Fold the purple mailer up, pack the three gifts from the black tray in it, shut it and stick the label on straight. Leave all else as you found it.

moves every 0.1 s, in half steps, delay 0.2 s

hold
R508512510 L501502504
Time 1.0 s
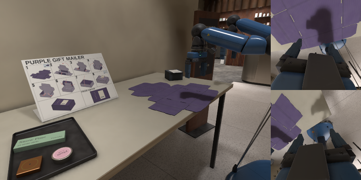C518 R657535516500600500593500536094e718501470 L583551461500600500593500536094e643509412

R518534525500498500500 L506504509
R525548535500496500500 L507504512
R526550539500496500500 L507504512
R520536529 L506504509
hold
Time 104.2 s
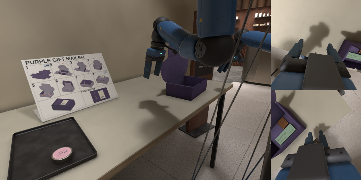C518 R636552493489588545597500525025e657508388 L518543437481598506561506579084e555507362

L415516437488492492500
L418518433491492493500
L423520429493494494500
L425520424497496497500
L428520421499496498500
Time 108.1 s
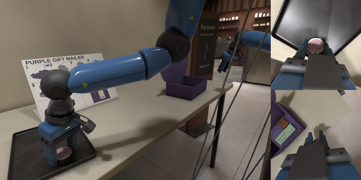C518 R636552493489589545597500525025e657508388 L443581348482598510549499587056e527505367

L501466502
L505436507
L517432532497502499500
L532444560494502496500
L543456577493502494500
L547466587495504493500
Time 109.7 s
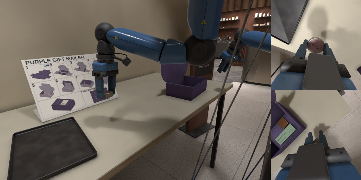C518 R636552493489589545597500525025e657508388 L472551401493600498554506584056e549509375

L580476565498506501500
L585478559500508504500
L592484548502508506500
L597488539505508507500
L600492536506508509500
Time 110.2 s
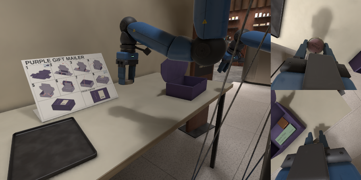C518 R636552493489589545597500525025e657508388 L492545419490599495559510580056e554508371

L599498538505508507500
L596502546506508504500
L590506555506506504500
L585510563505504502500
L582512571506504500500
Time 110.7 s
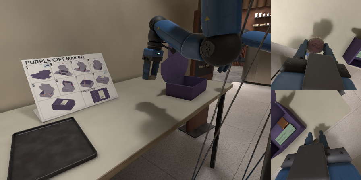C518 R636552493489588545597500525025e657508388 L519544431482598500564511576056e557507359

L579512574506504500500
L576514578506502498500
L572516579506502498500
L569518582507502497500
L568518585507500495500
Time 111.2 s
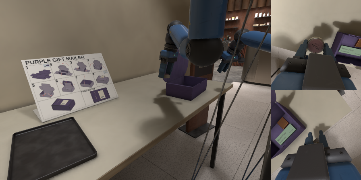C518 R636552493489589545597500525025e657508388 L540547451481598505565509575056e551508368

L568516585505500496500
L568516585505502496500
L568518585507502495500
L568518585507502497500
L563516578506502498500
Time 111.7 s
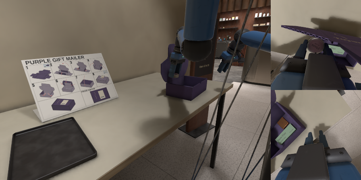C518 R636552493489589545597500525025e657508388 L557552474483598510566503575056e553507388

L539508549
L514502518
hold
L499498498502500499500
hold
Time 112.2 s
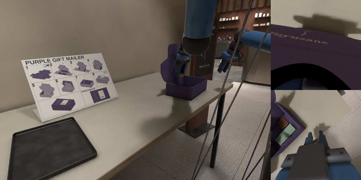C518 R636552493489589545597500525025e657508388 L568555488485598513567501574056e557504402

hold
L501538504
L501576504
L501588502
L502582499
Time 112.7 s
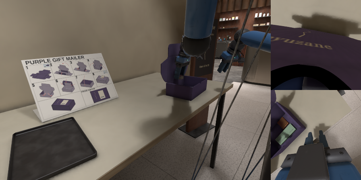C518 R636552493489588545597500525025e657508388 L568561488485598513567500574056e557504402

L501568497
L500550500
L500534500
L500526500500500500515
L500514500
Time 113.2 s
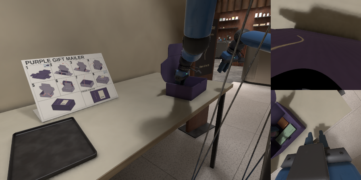C518 R636552493489589545597500525025e657508388 L568579488485598514567500574056e558503404

hold
hold
hold
hold
hold
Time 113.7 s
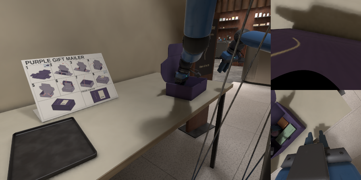C518 R636552493489589545597500525025e657508388 L568582488485598514567500574071e558503405

hold
R501498502500498500500 L500454500
R500496504500494500500 L502406499
R500496506501494502500 L504390499500502500500
R502498506501494502500 L510398494500506500500
R502498506501494502500 L536430482500518500500
R500496506500494500500 L557466471502528499500
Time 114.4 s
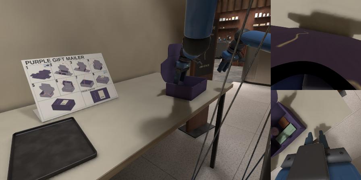C518 R636551494487588545596500528025e657508389 L568563488485598514568500574071e558504402

R501498504502496499500 L543488479503520501500
R500498500 L516496492500508500500
hold
hold
hold
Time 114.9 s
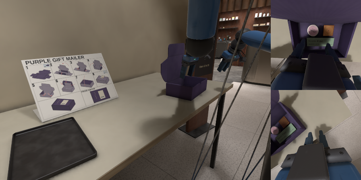C518 R636551495485588545595500532025e657508390 L577556483488598517578499563071e559505398

hold
R502500499
hold
hold
hold
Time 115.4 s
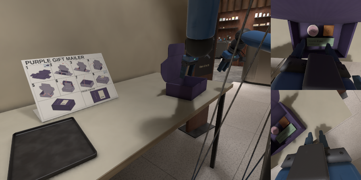C518 R636551495485588545595500532025e657508390 L577556484488598517578499563071e559505398

B500499502
B499495507
B497488514
B495482522
B494476529
B493471536
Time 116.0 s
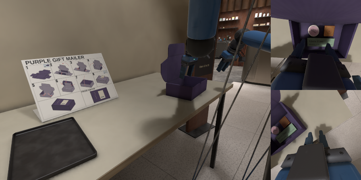C518 R635551496484588545594500534025e659508391 L576556483488598517576498565071e560505397

B493466542
B492462547
B491458552
B491455556
B491452559
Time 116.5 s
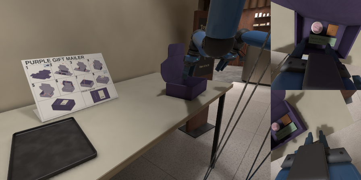C518 R634551499477588542588500547025e672508399 L578556478485598515566499575071e574505391

B490451561
B490450563
B490449563
B490450563
B490451561
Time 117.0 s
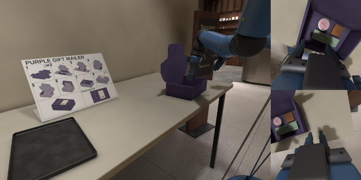C518 R631551505468588536575500566025e690508416 L581556471482598511548499588071e596505385

B490454558
B491456554
B492460550
B492464545
B493469539
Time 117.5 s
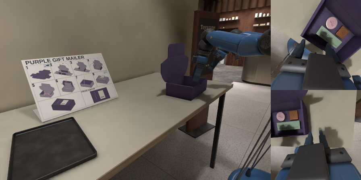C518 R626551509461588528559500581025e704508436 L585556466480598507526499596071e619505385

R499498498 B494474533
R499498498 B495480526
B496485518
B498491511
hold
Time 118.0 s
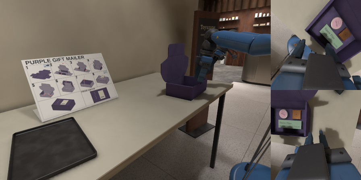C518 R623551512457588522547500589025e710508450 L588556462479598504513499599071e633505388

hold
hold
hold
hold
hold
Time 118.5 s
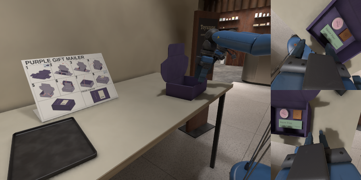C518 R622551512457588521545500589025e711508452 L588556462479598504511499599071e635505388

R496496512501490502506 L489490504500516500460
R491492521500480504500 L474480506500532500460
R491490525500478504500 L468478506501538502460
R489488526499478503500 L468478506501538502500
R490490523499478503500 L469476508501538502466
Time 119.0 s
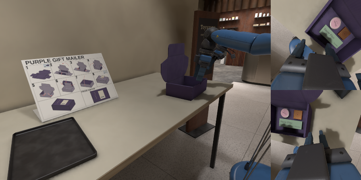C518 R621550514454587518538501592027e709508452 L585554463480598506522499597071e634505389

R491488525500478504500 L471476507498538501500
R492490524500478504500 L471476507498538501500
R492490524500478504500 L471474507501538502500
R490490523500478504500 L471472507501538502500
R489488521499478503500 L469468508499538503500
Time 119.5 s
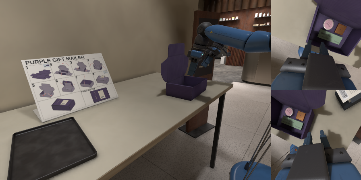C518 R618547521448585507518503598031e702509458 L577548464482598513556499583031e630504391

R489490521499478503500 L469466508499538503500
R489490521500478504500 L469466508498538501500
R490490519500478504500 L469464508498538501500
R490490519500478504500 L469462510501538502500
R490490517500478504500 L469460508501538502500
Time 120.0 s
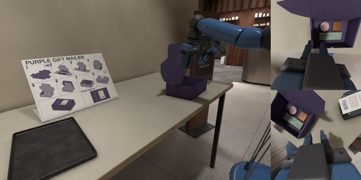C518 R615544527445583495496504600031e695508467 L568539466486597518582501557030e624501394

R489488515499478503500 L469458508499538503500
R487488516501478502500 L469460508499538503500
R487490516500478504500 L469466508499538503500
R488490513500478504500 L469472508498538501500
R488490513500478504500 L471476507498536501500
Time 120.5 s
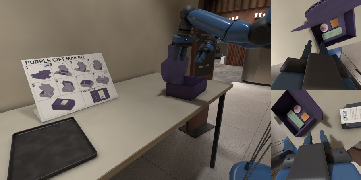C518 R612542531445582482475504597031e689506477 L560528469492597522597503524030e615496400

R487490511500476504500 L472480505500536500500
R485488512499476503500 L474486504500538500500
R485488510499478503500 L474492504498538501500
R487490510500478504500 L473496502498538501500
R487490510500478504500 L475500501499538498500
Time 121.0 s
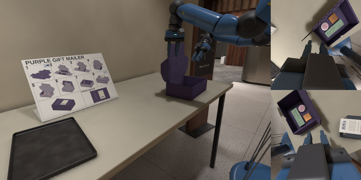C518 R608539535447579470454503589031e683502487 L551522470500597523599503487030e606490404

R487490510500478504500 L475504501499538498500
R487490510500478504500 L475508501497538499500
R487490510499478503500 L477508501497538499500
R487488510499478503500 L477508501499536498500
R488490509500480504500 L476508499500534500500
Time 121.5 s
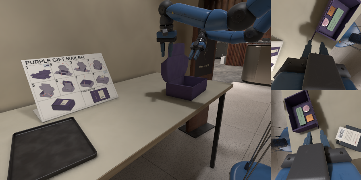C518 R604536538451577458436501577031e677497496 L544523471509598519588501452030e598482408

R493494505501488502500 L485504500500522500500
hold
R500498500
R502498499501500502500
hold
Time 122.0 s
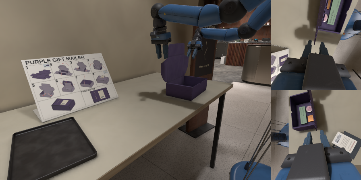C518 R601535539457576451426501567031e672492502 L539525471514598516574500433030e592476411

hold
hold
hold
R483522485497502497500 L500530504497502499500
R468542474 L501558508495504498500
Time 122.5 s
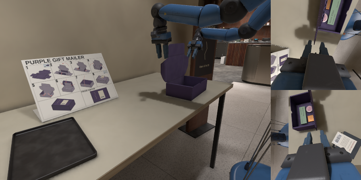C518 R602535539456575451426500567031e672492502 L540525471514598516574500433030e592476411

R470542473 L503556507
R479532480499500498470 L502540506500500500470
R484526482 L505532502500500500500
R488522485 L507528502
R494512491 L503516503
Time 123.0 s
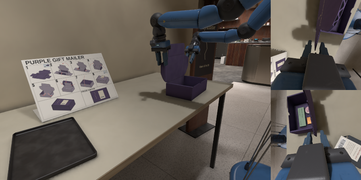C518 R596543534457575450426503568031e670492500 L540536473516598513573498432030e591473413

R499504496
hold
hold
hold
hold
R504500494500516500500 L507504495500484500500
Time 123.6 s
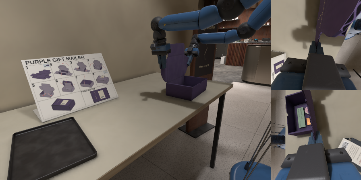C518 R594546532457575450426503568006e669492499 L540539473516598513573498432007e591472413

R509500490500532500500 L512504491500468500500
R511500485503538501500 L517504489501462502500
R510500483503538501500 L517504489501460502500
R509500484503538501500 L518504491501460502500
R507500484503538503500 L519504493501460502500
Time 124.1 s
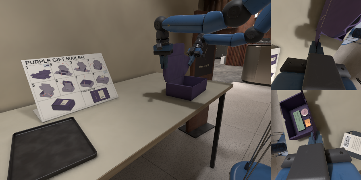C518 R596546530447576462444502583006e676498491 L543539471511598517586499450007e596479410

R506502483503538503500 L519504493503460501500
R505502481503538503500 L519504493503462501500
R505502481504538505500 L519504495503462503500
R503502481504536505500 L519506495505460502500
R503502480502536506500 L520506496505460502500
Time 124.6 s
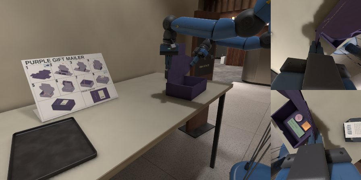C518 R598546526435575485476498597006e687506475 L547540469501598522599502484007e604489404

R503504480503538507500 L521506498505462502500
R501506480504536509500 L521506498508462503500
R499504481504536509500 L521508498508462503500
R498506479504536509500 L521508498510464503500
R498506479504536509500 L521508498510464503500
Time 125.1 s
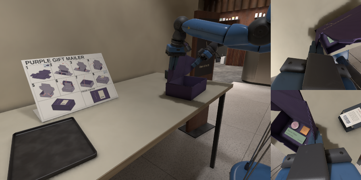C518 R599547521429570512511495599006e699508461 L552540468489596527598506520007e614496398

R499508481504534509500 L522508500510462503500
R499508481503534512500 L520510501512462502500
R497508482503534512500 L520510501512464504500
R497508482503534512500 L519510503514464503500
R495510483501534514500 L519510503516464502500
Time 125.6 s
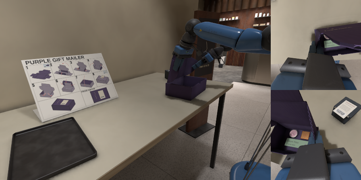C518 R599549515431561538545495589006e709508454 L558542468475592530585505553007e623502392

R496510484502532516500 L518512502516468502500
R499512487507526519500 L518516497518476508500
R504516488513516523500 L517520493520484513500
R506518489516508524500 L515522490521492515500
R508518493517504521500 L515522488520496518500
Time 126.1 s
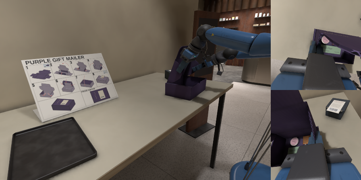C518 R599552511435547560568500573006e712508455 L563545469460584536566500575007e632505385

R509518494518502519500 L513522489518498519518
R507520495518500519500 L511524489518500519500
R505520496518500519500 L511524489519500521500
R502514495512500515500 L510518492514500514500
R501506497505500507500 L505508496
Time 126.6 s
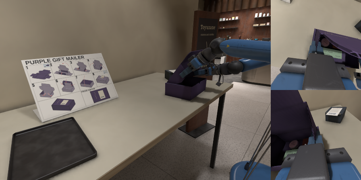C518 R601557509429522567569502573006e713508456 L566551466444567549565498576007e642508372

R500502500
L500500500500500500500
hold
hold
L503494497
L525470475
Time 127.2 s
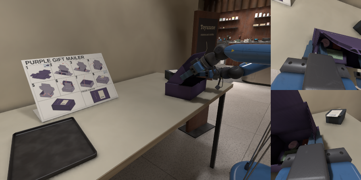C518 R601558509428515567568503573006e711508457 L567553465441562552565498576025e645508368

L549444455498504501540
L555438459491514506540
L550444478482522509540
L542454492477526511540
L537460501476528510540
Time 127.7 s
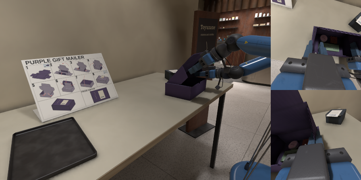C518 R601558509428515567568503573006e711508457 L577541458443563553570503571025e650508359

L535462501476530510540
L535462501477530511530
L533464502477528511500
L530466505476528510500
L526468511478528509500
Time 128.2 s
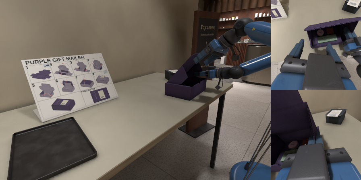C518 R601558509428516567568503573006e711508457 L587530457451570552585524547080e651508357

L521470515478530511500
L516472519477530511500
L512474525476528510500
L507476529478528509500
L502478533478528511500
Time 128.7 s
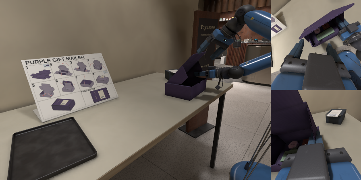C518 R601558509428516567568503573006e711508457 L593522461458577549590540515080e647509364

L498482539478528511500
L495484543477528511500
L492486546477530511500
L489486547478530509500
L487486548478528509500
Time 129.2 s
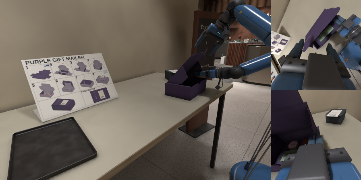C518 R601558509428516567568503573006e711508457 L593517472462583542585549481080e641507380

L487486550478528511500
L487486550478528511500
L489492547480528510500
L492518533486520508500
L496546517490512502500
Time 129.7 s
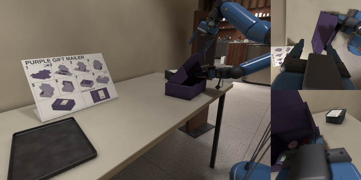C518 R601558509428516567568503573006e711508457 L589513485465587533571548449080e634502398

L506554500488504492500
L513560490485500484500
L510566494484498481500
L504566500483498479497
L498558507484498482500
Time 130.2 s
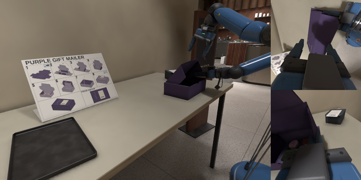C518 R601558509428516568569503572006e710508457 L591524486475594522569534436081e632499403

L495552509489496487500
L491546510494496491500
L488540509499498496482
L487530510
L489526511503500503487
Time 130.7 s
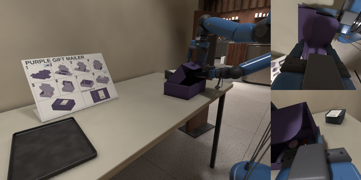C518 R601558509428515568569503572006e711508457 L591539487488599510573515433071e628496409

L488526509504498505500
L491528506507498506488
L491524506510498509500
L493526503510500509500
L493522503511500511500
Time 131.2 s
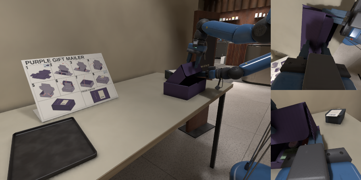C518 R601559509428515568569503572006e711508457 L587542491483597515572523434042e628495409

L493518503511498513500
L494514502
L497510499503498501500
hold
hold
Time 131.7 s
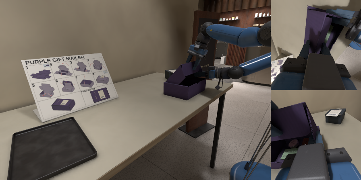C518 R601559509428516568569503572006e711508457 L586544492474594523569535436042e631498405

R499496498501500502518
hold
hold
hold
hold
hold
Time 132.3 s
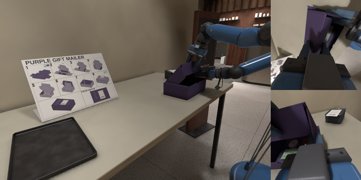C518 R601558509428516568569503572006e711508457 L585545492474594523569535437042e631498405

L499506498
R500502500
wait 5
R498500501
hold
hold
hold
R531494469 L499506498499500498503
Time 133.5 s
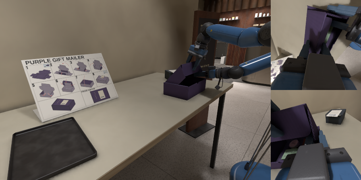C518 R601558509428515568569503572024e711508457 L586545492474594523569535437042e631498405

R564486438501500497506
R579486439502498493500
R574486460505498490500 L501506497501498502500
R561490502506500478500 L504514494510498509497
R543496543509500468500 L508524488517498517500
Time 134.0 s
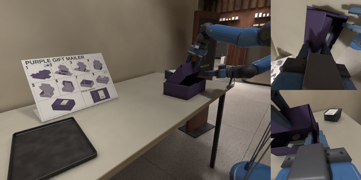C518 R614555498428518567568500573028e723506458 L586545492474594523569535436045e630498405

R535500561511500463500 L511530485521500520500
R533498562511500463514 L511530485523500519500
R523496560511500463500 L510532487523498519500
R515496559511500463500 L508532488521498520500
R504498559511500463500 L507532491521498520500
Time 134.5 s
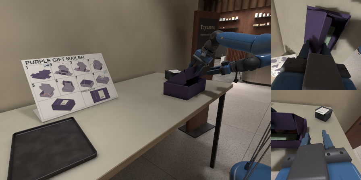C518 R625554511436532570564473572044e733503450 L588551489459583538561556444044e637504393

R493498559511500463500 L505530491519500516500
R486498557511500461500 L505520491503500501500
R482498557511500461500 L504508494483498483533
R480498557511500461500 L503500497475500474500
R480496557511500461500 L503498497471500471500
